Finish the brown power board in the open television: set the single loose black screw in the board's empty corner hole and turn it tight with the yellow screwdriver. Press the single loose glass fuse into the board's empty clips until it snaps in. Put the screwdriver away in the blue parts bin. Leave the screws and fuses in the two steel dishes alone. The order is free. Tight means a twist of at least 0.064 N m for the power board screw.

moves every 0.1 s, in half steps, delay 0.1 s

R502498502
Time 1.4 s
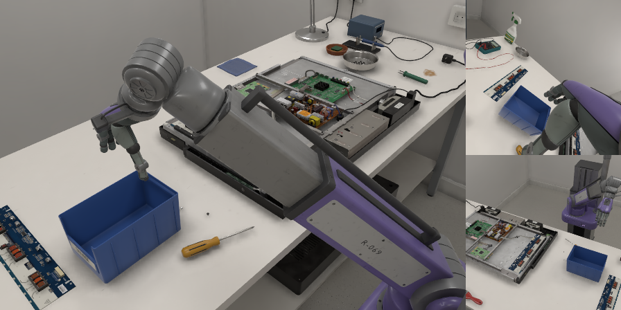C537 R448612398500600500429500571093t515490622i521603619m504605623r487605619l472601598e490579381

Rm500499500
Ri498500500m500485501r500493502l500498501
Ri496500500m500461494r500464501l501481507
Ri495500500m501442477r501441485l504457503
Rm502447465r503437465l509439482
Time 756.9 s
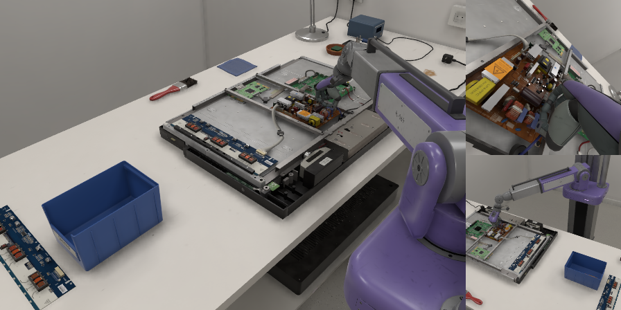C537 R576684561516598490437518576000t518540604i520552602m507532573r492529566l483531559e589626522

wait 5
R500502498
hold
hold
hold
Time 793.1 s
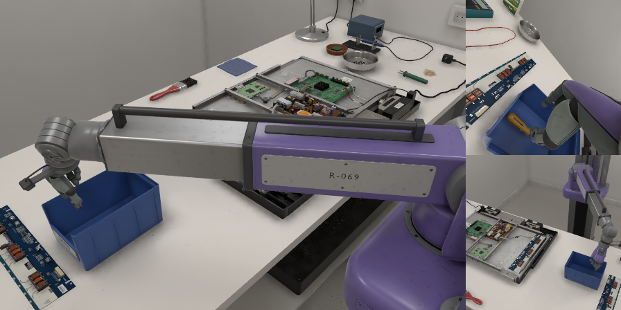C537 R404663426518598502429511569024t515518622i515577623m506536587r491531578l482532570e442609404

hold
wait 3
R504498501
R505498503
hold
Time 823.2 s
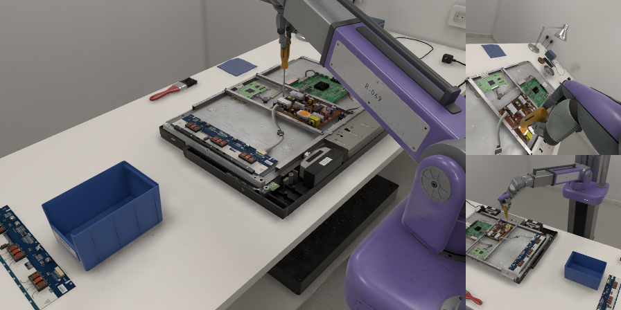C537 R541617544500600500558500582003t515529622i516561622m507533571r493529565l483531558e539573499

R589508536500538498500
R587512533500538498500
R580516528500538500500
R571520524502536500500
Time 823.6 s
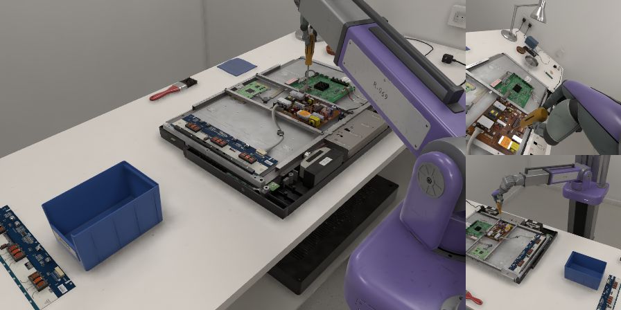C537 R559620552500600500578500563003t515529622i516561622m507533571r493529565l483531558e549575510

R564528521502524498500
R555536517500510498500
R539536512
R524528507
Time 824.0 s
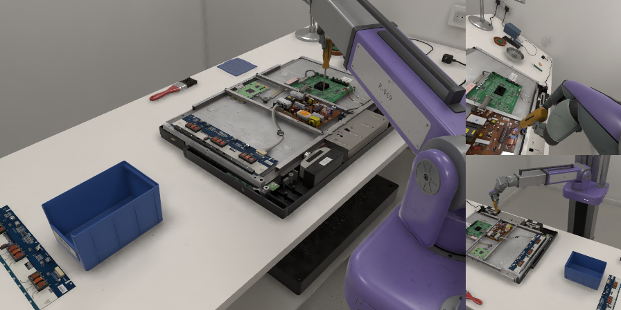C537 R572627557500600500587500550003t515529622i516561622m507533571r493529565l483531558e557581516

R511516502
hold
hold
hold
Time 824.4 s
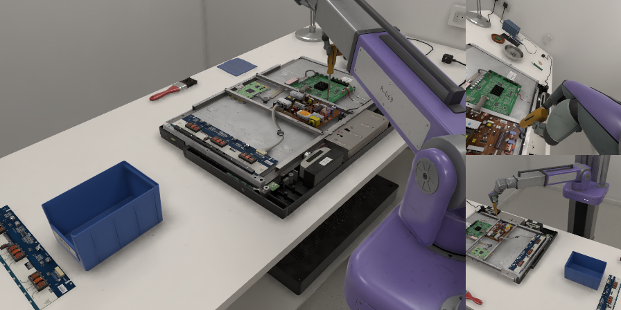C537 R574630557500600500586500550003t515529622i516561622m507533571r493529565l483531558e558583516

hold
hold
R497498497
hold
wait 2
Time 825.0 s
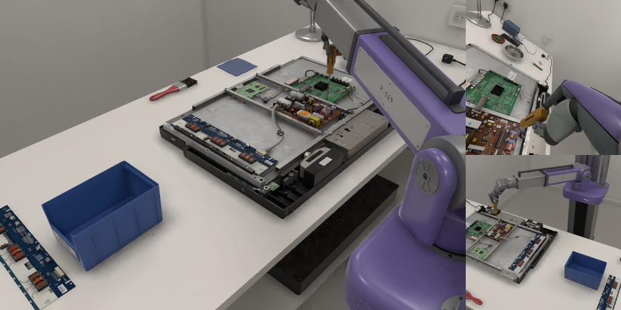C537 R574630557500600500586500550003t515529622i516561622m507533571r493529565l483531558e558583516

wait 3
R502502500500500502500
R502508500
R502516500499500504500
R502520500499500504500
R502522498
